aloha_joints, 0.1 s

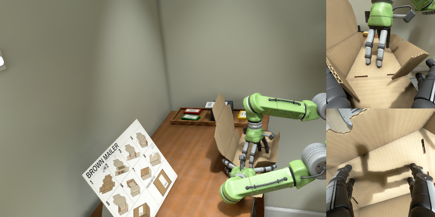R joints -23 9 55 43 51 -136 6, 539 -2 790, 1 0 -100, 37 93 0, 126, tips 19 -74 147, 18 74 147, -18 74 147, -18 -74 147. L joints 17 31 13 36 129 -143 40, 550 107 807, -11 -97 -20, -99 11 0, 126, tips 20 99 129, 18 -106 126, -18 -96 134, -18 91 136. Torso joints 608. Base. Camera 373 1416 1638, 34 -86 -38, -94 -33 -12
[0.298, 0.538, 0.218, 0.624, 2.252, -2.491, 0.694, 1.00, 0.020, 0.099, 0.129, 0.018, -0.106, 0.126, -0.018, -0.096, 0.134, -0.018, 0.091, 0.136, -0.404, 0.164, 0.952, 0.753, 0.885, -2.370, 0.105, 1.00, 0.019, -0.074, 0.147, 0.018, 0.074, 0.147, -0.018, 0.074, 0.147, -0.018, -0.074, 0.147, 0.608, 0.000, 0.000, 0.000]

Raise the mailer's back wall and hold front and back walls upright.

[0.296, 0.478, 0.262, 0.668, 2.268, -2.507, 0.727, 1.00, 0.021, 0.099, 0.129, 0.018, -0.101, 0.130, -0.018, -0.097, 0.133, -0.018, 0.093, 0.134, -0.402, 0.154, 0.923, 0.769, 0.865, -2.333, 0.083, 0.93, 0.019, -0.071, 0.148, 0.018, 0.074, 0.147, -0.018, 0.076, 0.146, -0.018, -0.071, 0.148, 0.607, 0.000, 0.000, 0.001]
